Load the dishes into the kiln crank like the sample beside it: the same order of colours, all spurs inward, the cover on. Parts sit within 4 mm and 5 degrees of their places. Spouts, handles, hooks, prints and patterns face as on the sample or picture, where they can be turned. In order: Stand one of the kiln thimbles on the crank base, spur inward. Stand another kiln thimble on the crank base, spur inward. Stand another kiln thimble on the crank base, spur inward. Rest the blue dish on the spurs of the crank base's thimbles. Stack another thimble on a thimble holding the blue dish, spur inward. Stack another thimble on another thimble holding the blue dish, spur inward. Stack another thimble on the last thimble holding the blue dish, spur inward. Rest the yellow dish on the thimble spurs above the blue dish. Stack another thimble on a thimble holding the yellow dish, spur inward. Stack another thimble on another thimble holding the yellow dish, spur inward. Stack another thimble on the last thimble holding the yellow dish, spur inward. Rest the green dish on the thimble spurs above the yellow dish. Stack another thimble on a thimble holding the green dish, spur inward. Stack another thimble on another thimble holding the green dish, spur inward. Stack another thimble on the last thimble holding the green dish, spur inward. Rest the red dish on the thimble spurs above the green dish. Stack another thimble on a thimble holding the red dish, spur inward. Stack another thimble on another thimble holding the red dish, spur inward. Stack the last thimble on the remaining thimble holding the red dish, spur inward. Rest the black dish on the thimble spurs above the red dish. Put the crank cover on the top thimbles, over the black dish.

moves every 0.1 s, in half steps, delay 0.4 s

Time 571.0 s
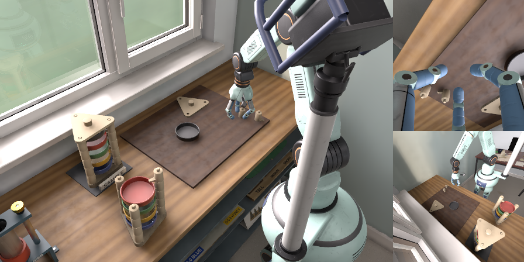C542 R548721522500600500413501549041t500472646i525514647m475514646e570597465

R562532578501492498500
R554536572501494498500
R549540565501494498500
R534538543
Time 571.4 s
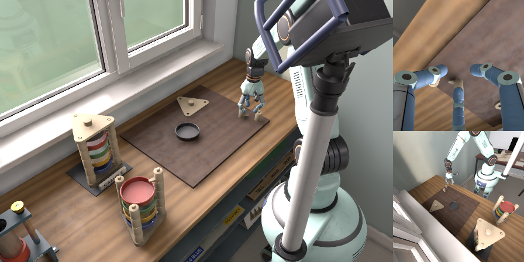C542 R562727540500600499409500542041t500472646i525514647m475514646e574605478

R517532523
R506518508
hold
hold
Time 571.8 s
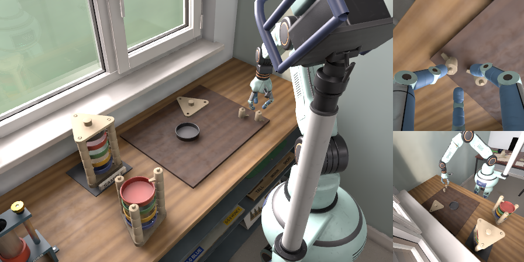C542 R574734556500600499407501537041t500472646i525514647m475514646e580616490

hold
R498516499
R500530497502500501500
R501542498
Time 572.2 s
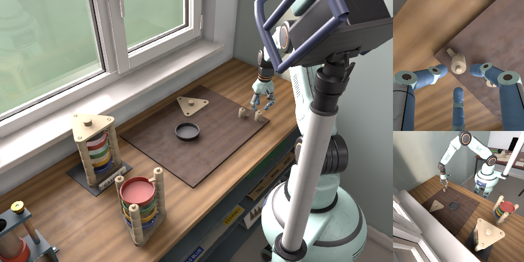C542 R577739559500600500407501537041t500472646i525514647m475514646e581620494

R501546498t500504500i495497500m504498500
R500542500
R500528500t500504500m504498500
R500514500t500504500i495497499m504498500
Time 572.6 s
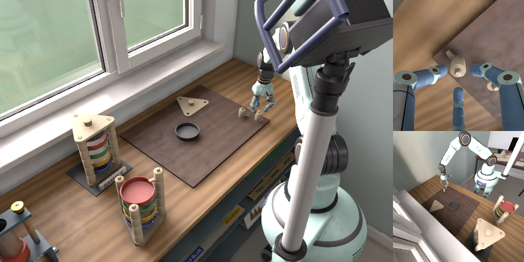C542 R577742559500600500407500537041t500472646i525514647m475514646e581621495

Rt500504500i495497500m504498500
Rt500504500m504497500
Rt500501500i499499500m501499500
Rt500508496i489493493m512493494
